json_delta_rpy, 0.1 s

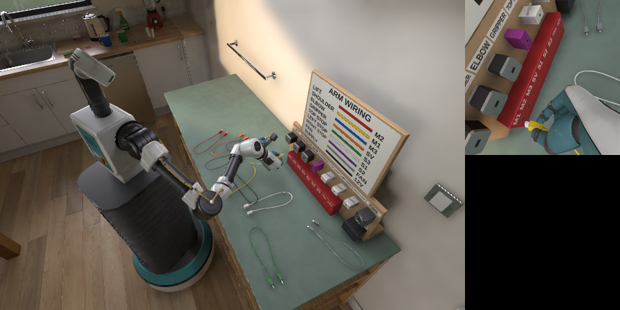R 490 -511 136, 82 18 -55, -18 -82 -54, 1, tips 17 35 124, 16 56 126, 6 45 62, -11 43 56, -22 42 51. Base. Camera -275 -898 1039, 51 47 -72, 62 -78 -6

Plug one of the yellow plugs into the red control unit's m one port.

{"arm": {"position": {"x": 0.5, "y": 3.6, "z": -8.9}, "rotation": {"roll": 6.4, "pitch": -0.2, "yaw": 0.5}, "grip": 0.00}}
